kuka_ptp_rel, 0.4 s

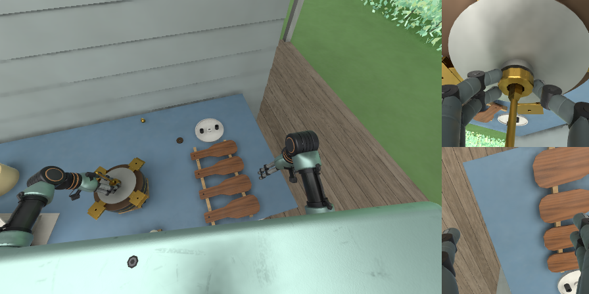R joints -9 10 119 10 -109 -85, 358 -269 247, 0 0 -100, 0 100 0, 126, tips 0 -75 146, 12 74 147, -12 74 147. L joints -7 44 78 71 -66 -157, 414 445 169, 21 -36 -91, 77 63 -7, 32, tips 0 27 145, 12 -22 145, -12 -23 146. Torso joints 932. Base. Camera 119 -5 917, 50 -5 -87, -10 -99 0

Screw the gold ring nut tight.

R: PTP_REL {A1 -0.11, A2 0.08, A3 0.11, A4 0.09, A5 0.04, A6 0.06}
L: PTP_REL {A1 1.71, A2 -0.46, A3 -1.81, A4 0.16, A5 -2.57, A6 -4.72}
L: GRIP(17.5)
